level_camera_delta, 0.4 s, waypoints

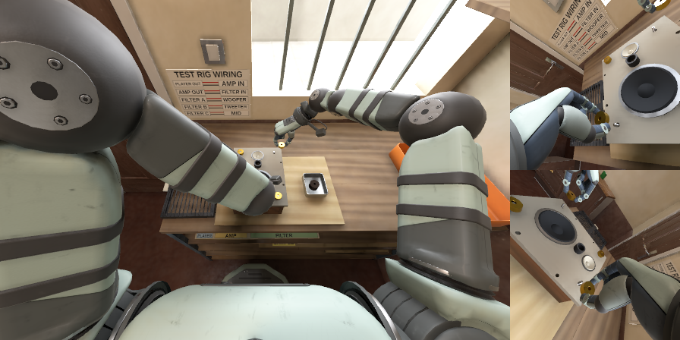R 101 476 452, 0 100 1, -100 0 -2, 10, tips 13 23 104, 13 55 105, 6 38 53, -9 36 47. L -59 475 257, 0 100 0, 53 0 -85, 10, tips 14 -23 104, 13 -55 105, 5 -37 53, -8 -36 47. Base. Head 0 55. Camera 636, 0 82 57, 100 0 0

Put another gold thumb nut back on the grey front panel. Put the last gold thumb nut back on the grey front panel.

R475501497500442499490t501514496i502486496m500500500r500500500 L502501499500497500490t500488496i502512496m500500500r500500500
